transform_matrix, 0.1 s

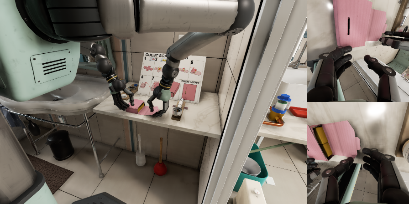R 446 -223 898, -10 27 -96, 6 -96 -27, 22, tips 0 -20 145, 23 20 147, 0 20 147, -23 20 147. L 401 -81 924, 0 -54 -84, 10 -84 53, 30, tips 0 25 145, 23 -23 147, 0 -23 146, -23 -23 147. Base. Camera -168 -498 1326, 79 37 -49, 43 -90 0
right matrix: 0.993 0.061 -0.096 0.446 0.085 -0.960 0.267 -0.223 -0.076 -0.273 -0.959 0.898; gripper: 0.022; thumb: 0.000 -0.020 0.145; index: 0.023 0.020 0.147; middle: 0.000 0.020 0.147; ring: -0.023 0.020 0.147
left matrix: 0.995 0.097 0.004 0.401 0.084 -0.840 -0.537 -0.081 -0.049 0.534 -0.844 0.924; gripper: 0.030; thumb: 0.000 0.025 0.145; index: 0.023 -0.023 0.147; middle: 0.000 -0.023 0.146; ring: -0.023 -0.023 0.147
base: 0.000 0.000 0.000

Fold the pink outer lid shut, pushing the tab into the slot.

right matrix: 0.994 0.060 -0.093 0.453 0.082 -0.964 0.253 -0.221 -0.074 -0.259 -0.963 0.887; gripper: 0.017; thumb: 0.000 -0.018 0.145; index: 0.023 0.016 0.147; middle: 0.000 0.017 0.147; ring: -0.023 0.016 0.147
left matrix: 0.995 0.101 -0.001 0.402 0.084 -0.838 -0.539 -0.080 -0.055 0.536 -0.842 0.921; thumb: 0.000 0.024 0.145; index: 0.023 -0.032 0.149
